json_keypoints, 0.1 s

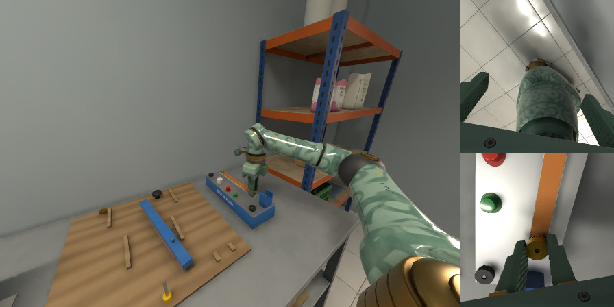R 514 -492 83, 1 0 -100, 22 -98 0, 23. L 331 350 63, -7 -1 -100, 49 -87 -3, 110. Base. Head -46 20. Camera 224 -67 420, 65 -67 -35, -72 -70 0
{"right": {"points": [512.7, -491.6, 203.0, 509.1, -470.7, 82.9, 518.6, -512.8, 83.1]}, "left": {"points": [339.5, 350.5, 182.6, 362.9, 293.3, 60.9, 298.8, 406.3, 64.9]}, "base": [0.0, 0.0, 0.000], "head": [-0.800, 0.355]}

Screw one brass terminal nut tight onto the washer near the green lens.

{"right": {"points": [512.0, -491.6, 203.4, 510.9, -481.9, 83.4, 515.3, -501.4, 83.5]}, "left": {"points": [339.0, 350.6, 182.8, 362.4, 293.4, 61.1, 298.4, 406.5, 65.1]}, "base": [0.0, 0.1, 0.000]}
